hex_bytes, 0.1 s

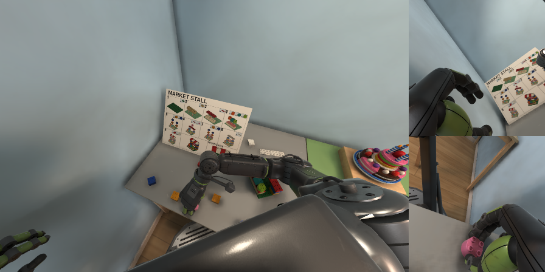R -38 613 135, -1 100 0, -62 -1 -78, 23, tips 15 29 124, 24 66 125, 6 67 125, -10 40 63, -21 39 57. L -343 366 -5, 33 64 69, -29 77 -57, 42, tips 15 -18 124, 24 -76 126, 6 -75 125, -10 -40 66, -21 -39 59. Base. Head -19 51. Camera 637, 0 77 63, 100 0 0

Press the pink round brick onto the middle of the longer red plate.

81F7E776980480181DEA58017F28088008008008008008008017FF7F48008008008008008008008008008EA800800800800800800800800800800800800800800800800800800800800
